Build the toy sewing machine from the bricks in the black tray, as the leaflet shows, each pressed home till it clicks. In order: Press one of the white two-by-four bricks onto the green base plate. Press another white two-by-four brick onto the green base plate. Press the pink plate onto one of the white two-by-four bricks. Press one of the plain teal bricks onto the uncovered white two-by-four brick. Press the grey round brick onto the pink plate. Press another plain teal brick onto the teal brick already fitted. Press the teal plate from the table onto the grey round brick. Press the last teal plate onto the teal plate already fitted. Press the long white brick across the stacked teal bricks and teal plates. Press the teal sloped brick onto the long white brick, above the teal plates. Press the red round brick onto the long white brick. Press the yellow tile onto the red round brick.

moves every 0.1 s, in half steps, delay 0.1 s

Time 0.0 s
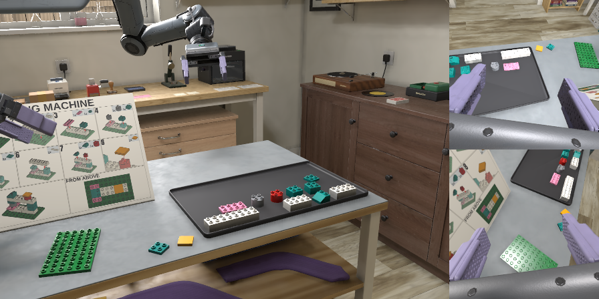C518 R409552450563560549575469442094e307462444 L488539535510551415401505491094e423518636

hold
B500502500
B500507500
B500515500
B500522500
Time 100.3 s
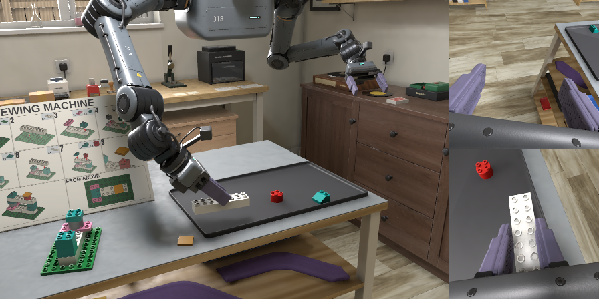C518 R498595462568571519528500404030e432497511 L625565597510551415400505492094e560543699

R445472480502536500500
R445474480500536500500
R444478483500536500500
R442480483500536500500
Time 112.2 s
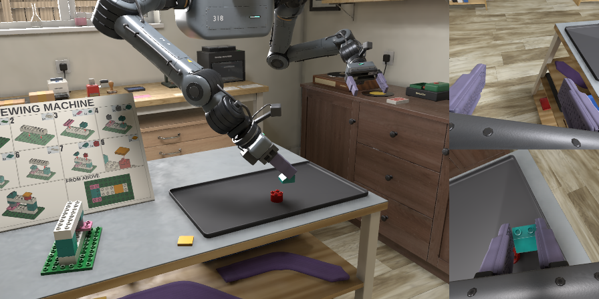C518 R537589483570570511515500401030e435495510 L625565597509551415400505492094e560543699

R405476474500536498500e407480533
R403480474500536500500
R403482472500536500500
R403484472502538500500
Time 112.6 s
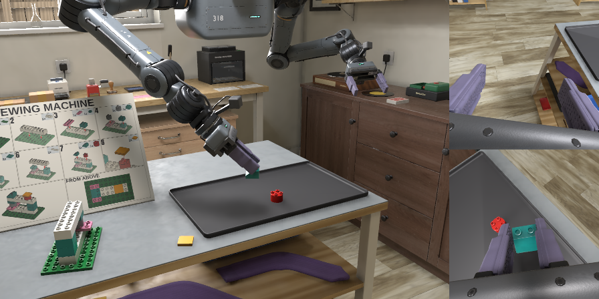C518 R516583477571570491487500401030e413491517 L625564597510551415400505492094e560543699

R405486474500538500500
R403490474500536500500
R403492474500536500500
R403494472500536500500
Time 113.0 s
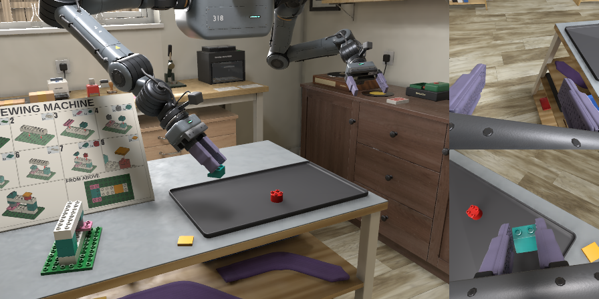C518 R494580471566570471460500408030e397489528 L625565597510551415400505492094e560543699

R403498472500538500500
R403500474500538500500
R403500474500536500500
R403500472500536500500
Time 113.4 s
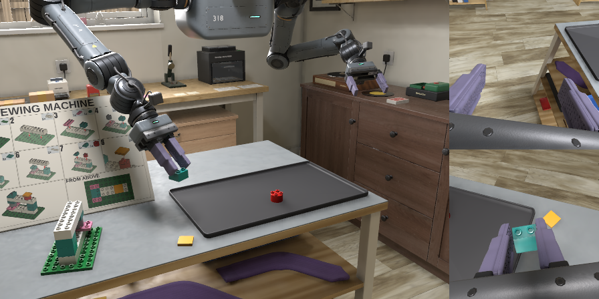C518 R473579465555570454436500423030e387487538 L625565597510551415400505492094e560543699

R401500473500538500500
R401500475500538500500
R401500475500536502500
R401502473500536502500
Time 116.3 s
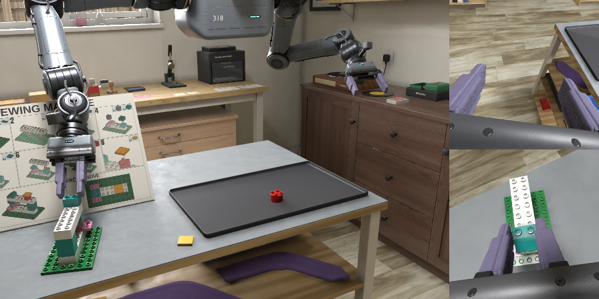C518 R418587451511570429401501485030e380486548 L625565597510551415400505492094e560543699

hold
hold
R500516510
R500520510
hold
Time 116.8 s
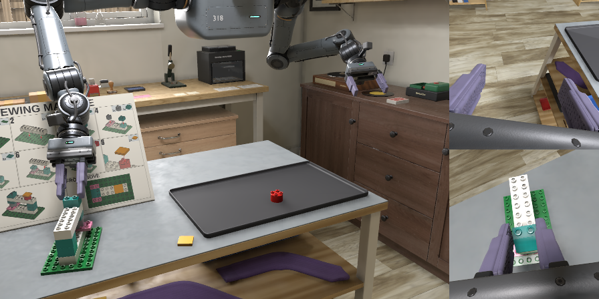C518 R418587451511570429401500485030e380486547 L625565597510551415400505492094e560543699

hold
R499512506
R500506502502498500514
R500504502
R500504502500500500500
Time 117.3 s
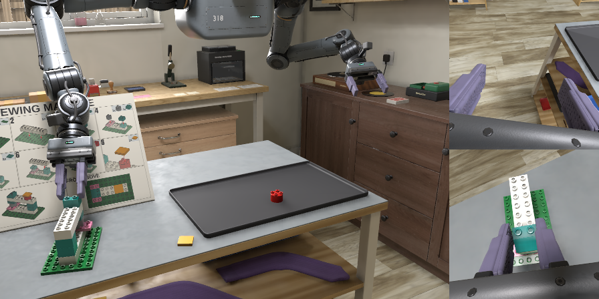C518 R418587451511569429401500485030e380486547 L625565597510551415400505492094e560543699

hold
hold
R500502500
hold
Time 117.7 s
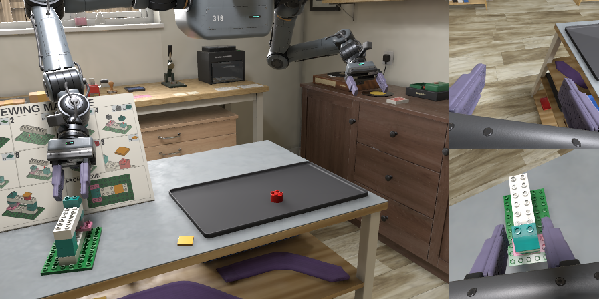C518 R418588451511569429401500485044e380486547 L625565597510551415400505492094e560543699

R500492500
R500484500
R500476500
R502472500
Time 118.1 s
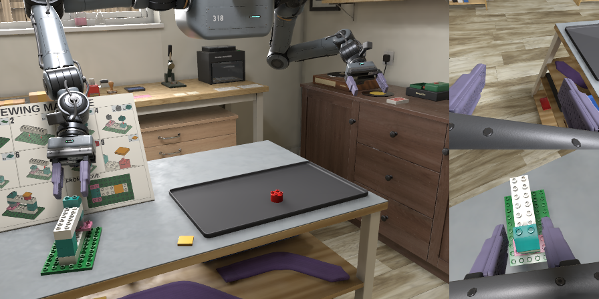C518 R418586451511569429401501485044e380486548 L625564597510551415400505492094e560543699

R515468503
R528468509
R553474518
R574480524502498500500
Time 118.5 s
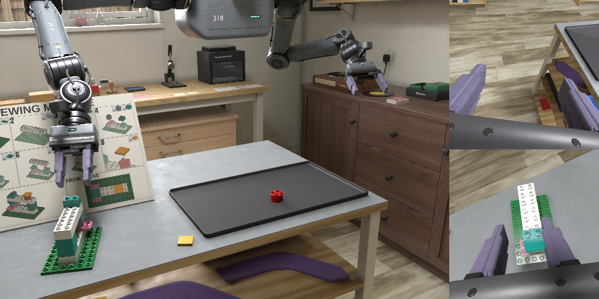C518 R421579452511569429401500485044e378484551 L625564597510551415400505492094e560543699

R589488529
R596492530500498502500
R600498533500498502500
R600500533502498500500
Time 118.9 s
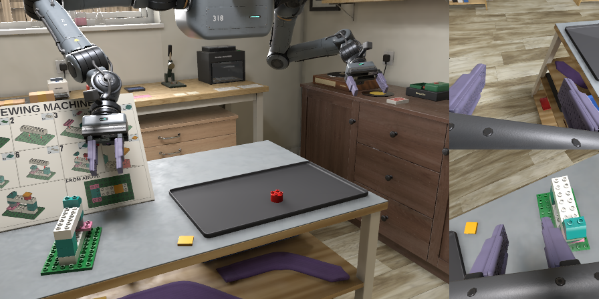C518 R439576458512570430401500483044e380485548 L625565597510551415400505492094e560543699

R600500533
R600502533e542514447
R600508533500498500500e548516444
R600512529
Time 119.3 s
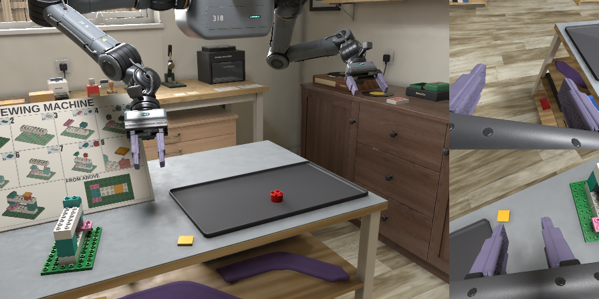C518 R461576466513571430402500483044e387488538 L625565597510551415400505492094e560543699

R600522533502498500500
R600526533502498500500
R600530533
R600534533502498502500
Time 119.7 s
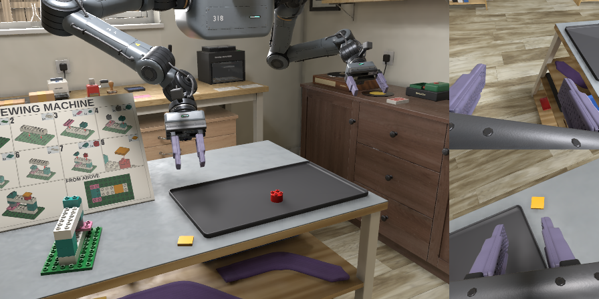C518 R483580473514571431402500481044e401495526 L625565597510551415400505492094e560543699

R600534533
R600536533
R598538534502498500500e593550477
R598538534
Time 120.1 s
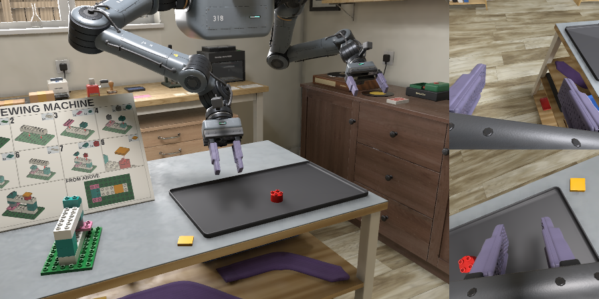C518 R505588480514572432402500480044e420506518 L625565597510551415400505492094e560543699

R591534529500498500500
R581534529
R563532522
R548528517
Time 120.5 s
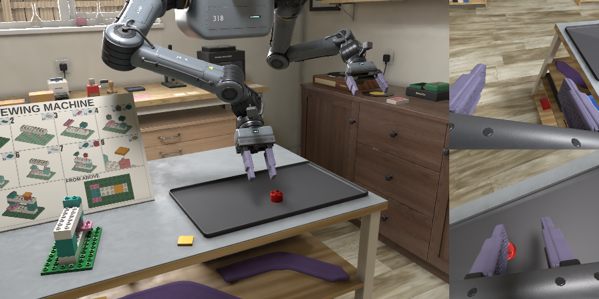C518 R525596487515572432402500479044e440516516 L625564597510551415400505492094e560543699

R531524510500498500500
R517520505
R506510501
hold
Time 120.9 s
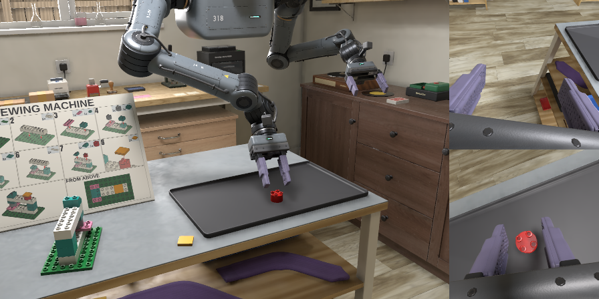C518 R533601490515572432402500478044e448520517 L625564597510551415400505492094e560543699

hold
hold
R500510500
R500520500
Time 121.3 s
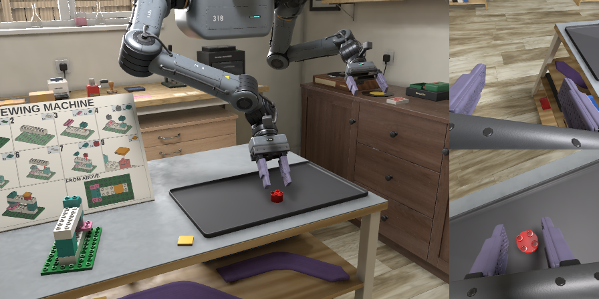C518 R533602490515572432402500478044e448520517 L625565597510551415400505492094e560543699

R500528502
R500530502
R500524500
R500516498
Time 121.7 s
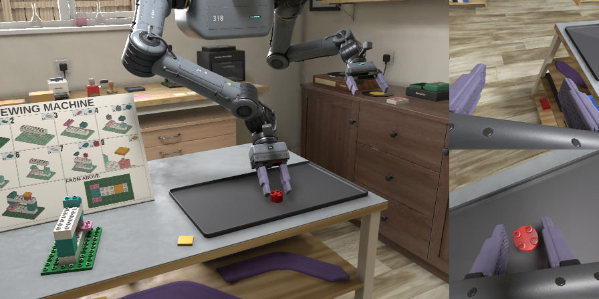C518 R533608490515572432402500478044e451520517 L625565597510551415400505492094e560543699

hold
hold
hold
R500500500502500500460
R500500500502500500460
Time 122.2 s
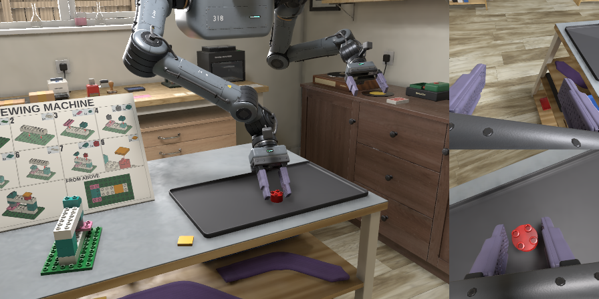C518 R533609490515572432402500478044e452520517 L625565597510551415400505492094e560543699

R498500500500500500460
hold
R500500500500500500460
R500500500500500500469
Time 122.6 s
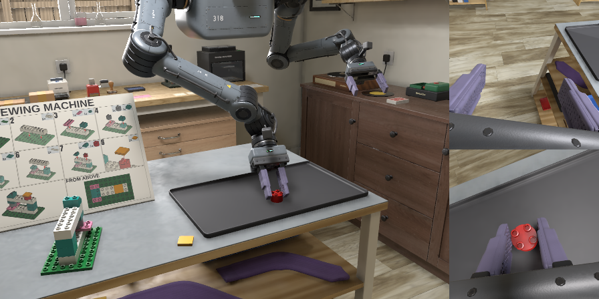C518 R533609490516572433403500478031e451520517 L625565597510551415400505492094e560543699

hold
hold
R500494500
R502482500
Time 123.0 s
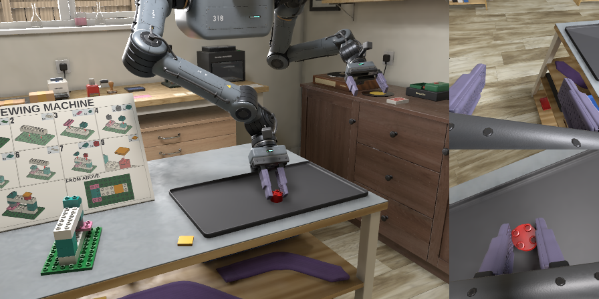C518 R533609490516572433403500478031e451520517 L625565597510551415400505492094e560543699

R493468495
R482454491500502500500
R464448481500504500500
R443448470500504500500
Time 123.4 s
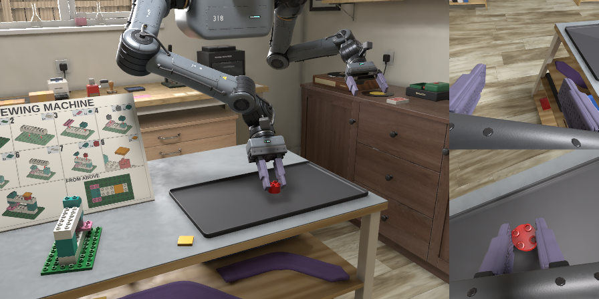C518 R530601489515572433402501479031e447519517 L625565597510551415400505492094e560543699

R425452462500506500500
R416454455500508500500
R413458454500508500500
R411462452500508500500
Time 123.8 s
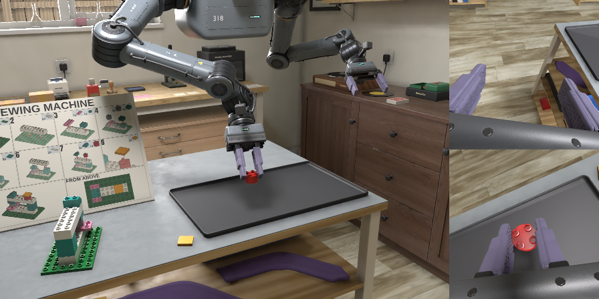C518 R514590480512572432401501483031e432513517 L625565597510551415400505492094e560543699

R411466452500508500500
R411470454500508500500
R411474454498506502500e436458519
R409478455498506500500e442458524
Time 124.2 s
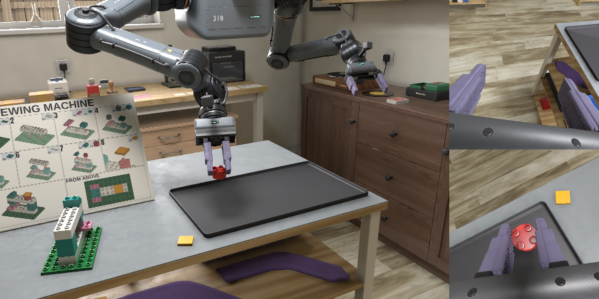C518 R494583470508572431401501489031e415505520 L625564597510551415400505492094e560543699

R411480452500508500500
R411484454500508500500
R411486454500508500500
R409492455500508500500
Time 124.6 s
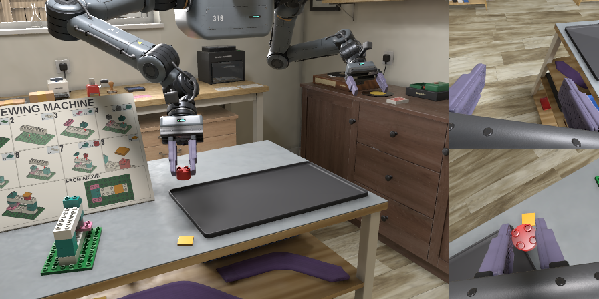C518 R475579459504572431400500495031e403497525 L625564597510551415400505492094e560543699

R409494453500508500500
R411498454500506500500
R411500454500506500500
R409500455500508500500
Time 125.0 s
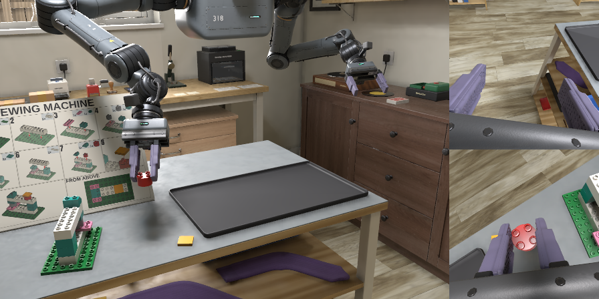C518 R455578449500572431400500500031e394493531 L625565597510551415400505492094e560543699

R409500455500508500500
R411504454498508500500
R416508455498508500500
R423510460500506500500e498492500
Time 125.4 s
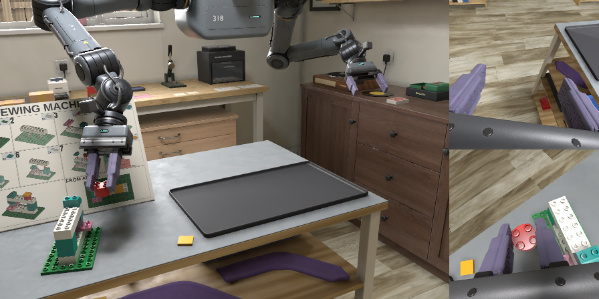C518 R435579439496572431400500506031e390491535 L625565597510551415400505492094e560543699

R434510466500506500500e502496498
R450508473
R466510484500502500500
R480510490500502500500
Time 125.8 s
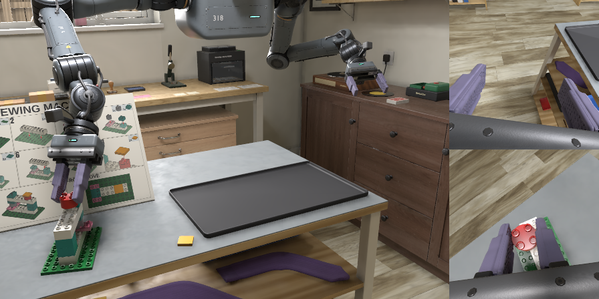C518 R422581432494572431400500509031e391491535 L625565597510551415400505492094e560543699

R491512494
R498520498
R498522500
R500518502
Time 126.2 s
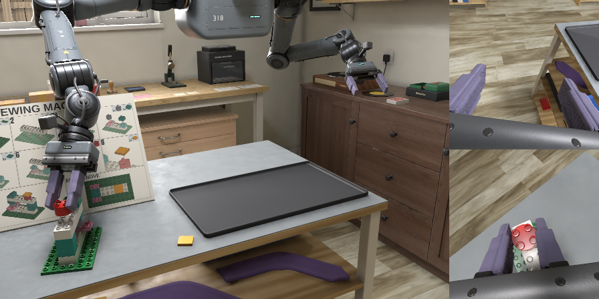C518 R420584430493572431401500510031e392492534 L625565597510551415400505492094e560543699

R500512500
R500510500
hold
hold
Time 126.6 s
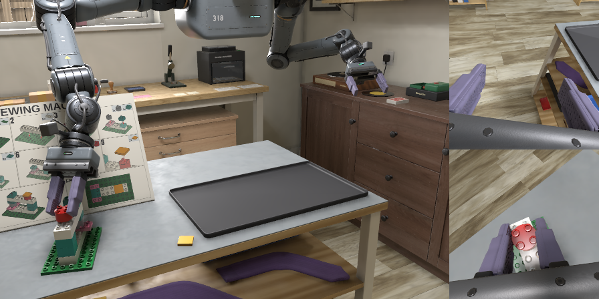C518 R420587431493572431401500510031e392494533 L625565597510551415400505492094e560543699

R500500500
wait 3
R500502500500502500500
hold
R500504500
R500506500
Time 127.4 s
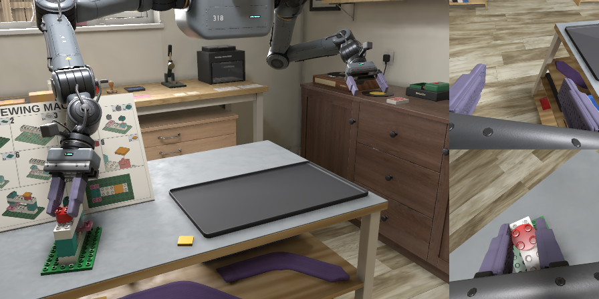C518 R420588431493572431401501511031e393494533 L625565597510551415400505492094e560543699

R500508502
R499514504502500502500
R499518506504500501500
R500518508
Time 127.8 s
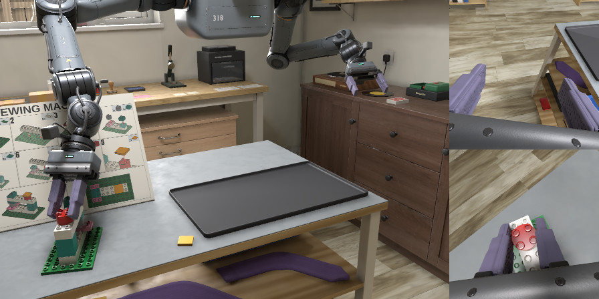C518 R420589431493572431401500511031e393495533 L625564597510551415400505492094e560543699

hold
hold
R500516508
R500520510504500501500
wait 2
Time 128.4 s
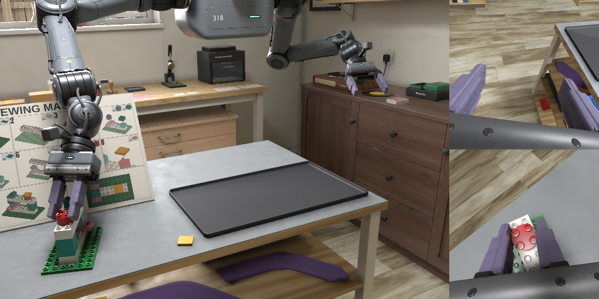C518 R420589431492572431401500511031e393495533 L625565597510551415400505492094e560543699

R499514506502500500500
R500506502500500500513
hold
hold
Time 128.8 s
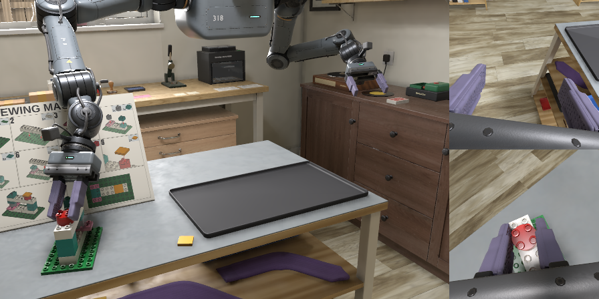C518 R420589431492572431401500511031e393495533 L625565597510551415400505492094e560543699

hold
R502502500
hold
R500496498
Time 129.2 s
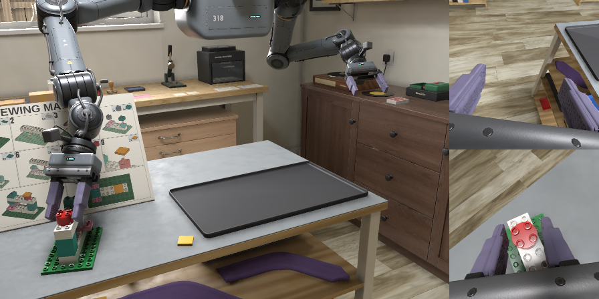C518 R421590431492572431401500511044e394495533 L625564597510551415400505492094e560543699

R500488500
R500476500
R500464500
R500456502
